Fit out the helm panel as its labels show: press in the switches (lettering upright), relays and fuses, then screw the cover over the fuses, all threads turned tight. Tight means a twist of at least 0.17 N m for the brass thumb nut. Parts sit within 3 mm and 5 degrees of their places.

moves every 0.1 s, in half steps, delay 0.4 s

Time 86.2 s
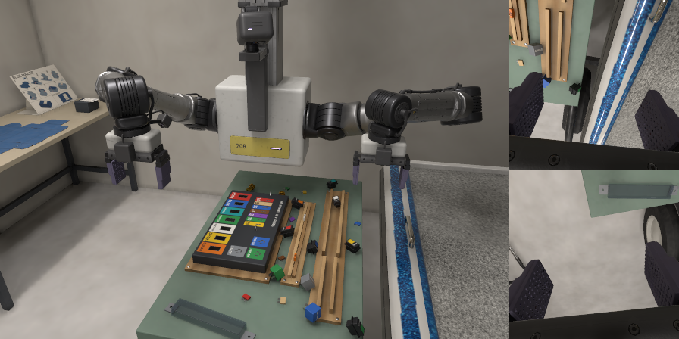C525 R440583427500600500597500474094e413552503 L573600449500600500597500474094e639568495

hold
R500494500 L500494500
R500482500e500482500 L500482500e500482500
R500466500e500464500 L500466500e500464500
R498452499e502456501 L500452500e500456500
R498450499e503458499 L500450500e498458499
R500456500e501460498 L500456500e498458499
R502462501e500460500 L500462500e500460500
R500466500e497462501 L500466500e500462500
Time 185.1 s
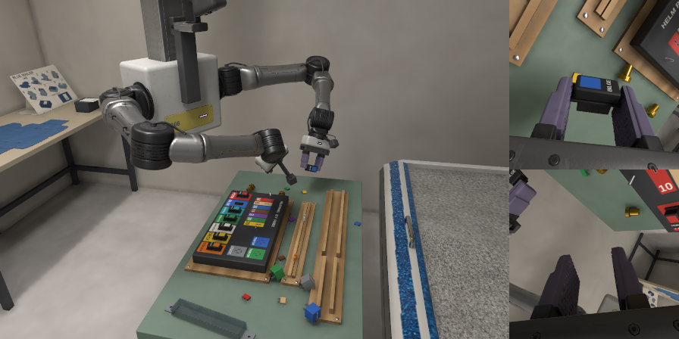C525 R515623531507566575429556457036e438577464 L547642556472589463407465488043e568575651

L423474457467532521500
L450484474474524516500
L476492486483514510500
L490496493491508506500
L497498498495504504500
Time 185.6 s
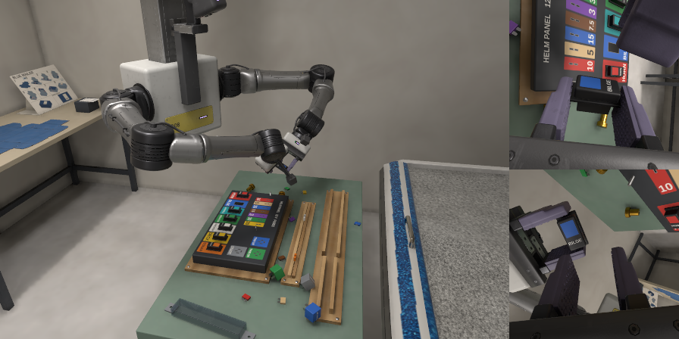C525 R515623531507566575429556457036e438578464 L520632540438566457422450537043e571581637

hold
hold
R502506508
R502512516501500498500
R501516520
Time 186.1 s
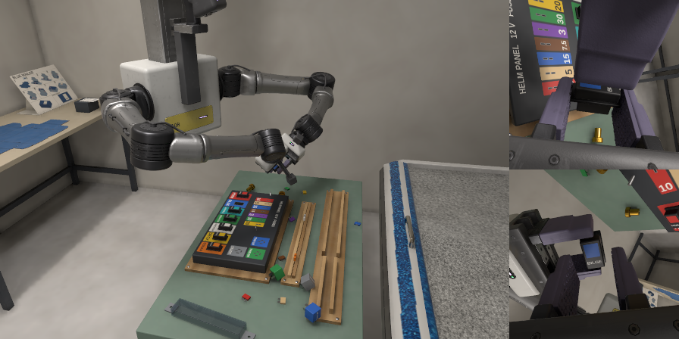C525 R515623531507566575429556457036e438578464 L515630537429556457430450551043e571587634

R501516520
R503512514
R502508508
hold
hold
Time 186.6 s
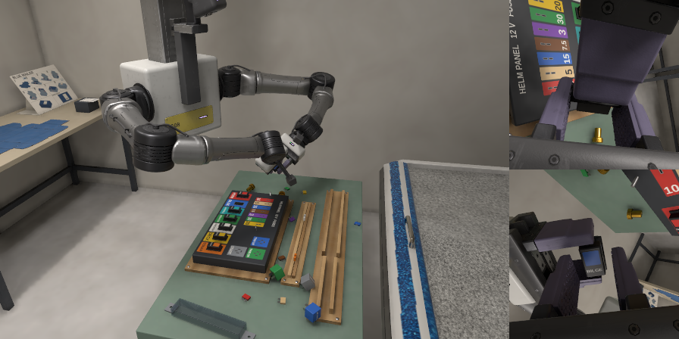C525 R515626534507566575429556457036e439579464 L515630537429556457430450551043e571588634

R500500500500500500464
hold
hold
hold
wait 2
L500500500
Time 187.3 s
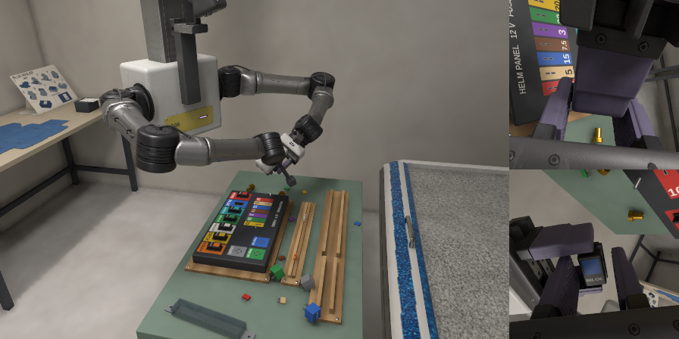C525 R515627536507566575429556458036e441580465 L515630537429556457430450551043e571588634

R500500500
hold
hold
L500500500500500500515
hold
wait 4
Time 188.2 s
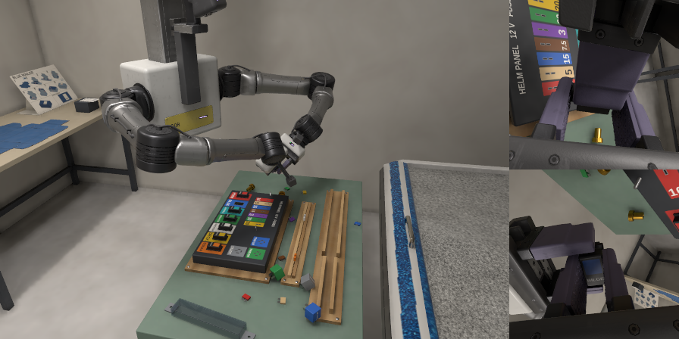C525 R515627536507566575429556458020e441580465 L515630537429556457430450551043e571588634

R499496494 L505496503
R498488484 L513490509
R492482476492498497500 L525480510502502501500
R481486470478492493500 L539470507505504503500
R463500473465482488500 L548464482513510506500
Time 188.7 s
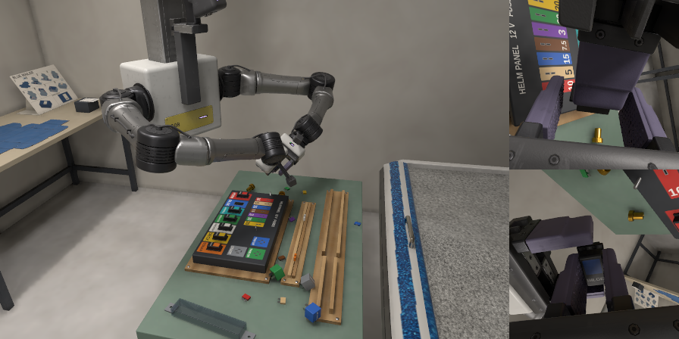C525 R515627536507566575429556457020e441580465 L515630537429556457430450551058e571588634

R443522481451474486500 L550462444522514510500
R430540486443470488500 L543464415527518511500
R424554494442468490500 L535468403527518511500
R423566503444466494500 L525476413525516510500e482482370
R428576507445464496500 L516484434523514508500e477486395
